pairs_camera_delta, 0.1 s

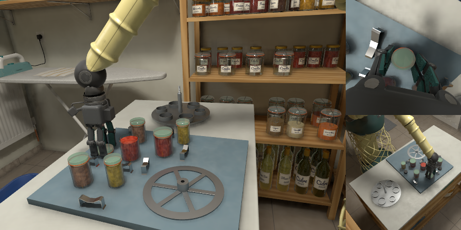R -220 98 781, 5 93 37, 19 -38 91, 55. Base. Camera 410, -6 -93 -37

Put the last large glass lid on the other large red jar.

position x=+0 y=-11 z=-5 rotation rx=+0.1 ry=+0.0 rz=+0.1 grip=-8
